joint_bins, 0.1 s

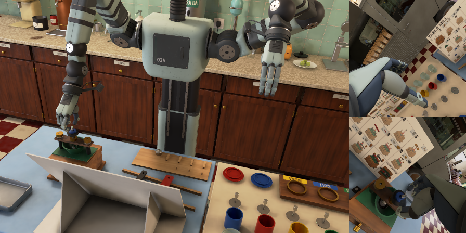R joints 144 6 -10 129 -9 21 -11, 466 -252 192, -1 1 -100, 100 -1 -1, 16, tips 14 19 90, 14 59 91, 5 36 62, -8 34 55. L joints 170 61 47 110 79 -16 -47, 438 343 445, 0 0 -100, -100 0 0, 81, tips 13 10 103, 18 -89 104, 3 -89 105, -11 -90 102. Torso joints 815. Base. Camera 1241 282 776, -84 -19 -51, -25 97 6

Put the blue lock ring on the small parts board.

126 129 128 128 128 129 127 51 128 128 128 128 128 128 128 128 128 128 128 128 128 128 128 128 128 128 128 255 128 128 128 128 128 128 128 128 128 128 128 128 128 128 128 128
